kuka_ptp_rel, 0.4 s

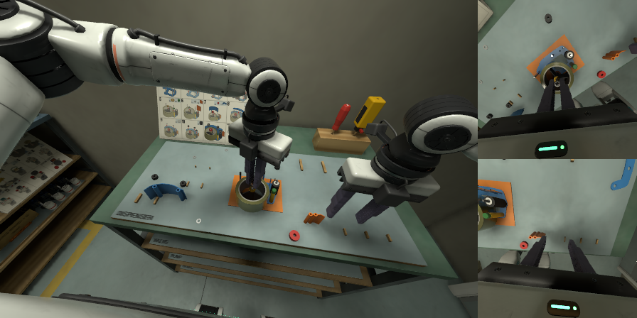R joints 92 59 -86 126 94 -94 72, 362 -227 90, 0 0 -100, -9 -100 0, 58. L joints 110 13 -105 95 109 -79 47, 418 5 112, 0 0 -100, -51 -86 0, 13. Torso joints 345. Base. Head 8 45. Camera 150 11 466, 70 9 -71, 13 -99 0

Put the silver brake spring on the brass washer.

L: PTP_REL {A1 -1.09, A2 -0.15, A3 -0.66, A4 0.30, A5 -1.16, A6 0.99, A7 0.44}
L: GRIP(9.1)
